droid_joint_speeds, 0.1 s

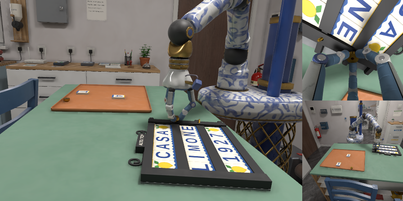R joints -63 45 -25 82 22 57 41, 427 398 39, -1 0 -100, 99 -14 -1, 17, tips 0 -16 145, 14 7 145, -15 9 145. Torso joints 544. Base. Camera 594 1081 259, -12 -96 -24, -99 12 4

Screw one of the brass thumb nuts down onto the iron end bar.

[-0.24, 0.10, -0.41, 0.00, 0.37, 0.08, 1.83, 0.85, 0.000, 0.000, 0.000, -0.004, 0.013, 0.000, 0.000, 0.000, 0.000, 0.001, 0.000, 0.000, 0.00]
